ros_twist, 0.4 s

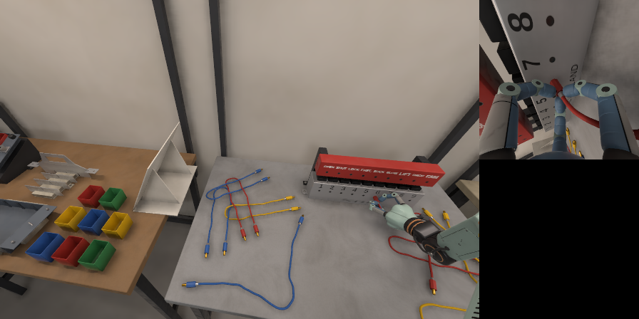R 607 -253 919, 89 24 -38, -46 48 -75, 11, tips 0 -14 130, 11 9 133, -9 8 132. Base. Camera 52 222 1561, 75 11 -66, 14 -99 0

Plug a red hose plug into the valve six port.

twist: {linear: {x: -0.024, y: 0.004, z: 0.005}, angular: {x: 0.00, y: 0.00, z: 0.00}}
gripper: {position: 0.000}
thumb: {thumb_x: 0.000, thumb_y: 0.006, thumb_z: -0.004}
index: {index_x: -0.005, index_y: -0.004, index_z: -0.009}
middle: {middle_x: 0.007, middle_y: -0.005, middle_z: -0.007}
cmd_vel: {linear: {x: 0.001, y: 0.000}, angular: {z: 0.001}}
